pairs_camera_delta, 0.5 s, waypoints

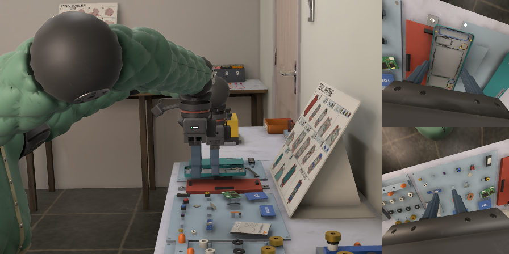R 13 95 1244, 2 98 19, 4 -19 98, 32. L 66 109 1559, 3 98 20, -1 -20 98, 77. Camera 1269, -3 -98 -19

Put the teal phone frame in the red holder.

R: position x=+35 y=+69 z=-41 rotation rx=+0.0 ry=+0.8 rz=+0.1 grip=-17 | L: position x=+22 y=+13 z=-50 rotation rx=-0.3 ry=+1.5 rz=+0.2 grip=-2
